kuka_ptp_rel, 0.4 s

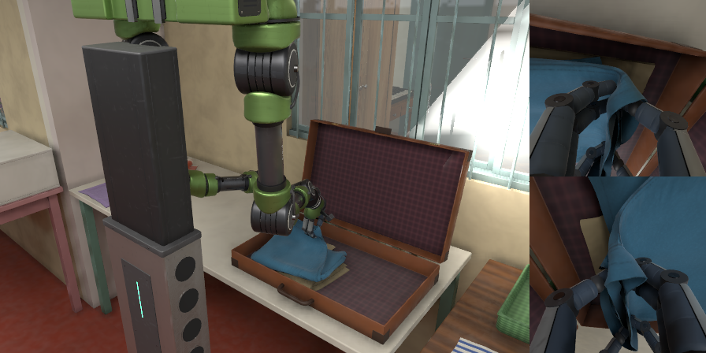R joints -23 -1 82 -27 -37 -135, 525 -57 869, 17 11 -98, -98 8 -17, 0, tips 0 -8 141, 12 8 144, -12 8 144. L joints -23 -1 82 -26 -36 -136, 525 62 866, 17 -11 -98, 98 7 16, 0, tips 0 4 140, 12 -10 144, -12 -9 144. Torso joints 797. Base. Camera -662 -854 1699, 69 60 -39, 65 -76 -2

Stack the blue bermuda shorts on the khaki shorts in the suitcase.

R: PTP_REL {A1 0.81, A2 1.66, A3 -3.63, A4 -0.06, A5 1.87, A6 0.08}
L: PTP_REL {A1 0.60, A2 1.76, A3 -3.48, A4 -0.13, A5 1.54, A6 0.14}
